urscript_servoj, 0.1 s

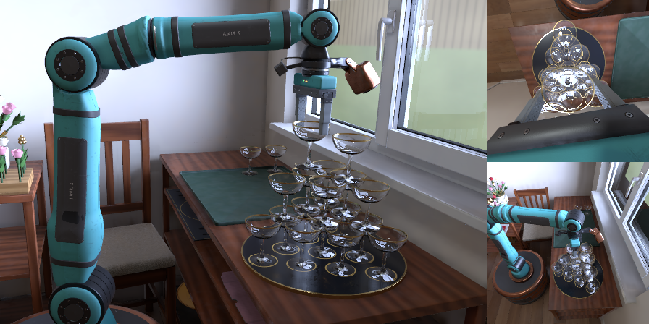R joints -17 -2 87 0 95 -25, 602 166 1103, 0 0 -100, -67 74 0, 89. Base. Camera 743 -934 1295, -26 93 -25, 96 28 3
servoj([-0.2977, -0.0402, 1.5223, 0.0010, 1.6594, -0.4375])
rq_move(49)
set_base([0.000, 0.000, 0.0000])

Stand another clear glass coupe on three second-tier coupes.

servoj([-0.2977, -0.0411, 1.5330, 0.0012, 1.6498, -0.4376])
rq_move(65)
set_base([0.000, 0.000, 0.0002])
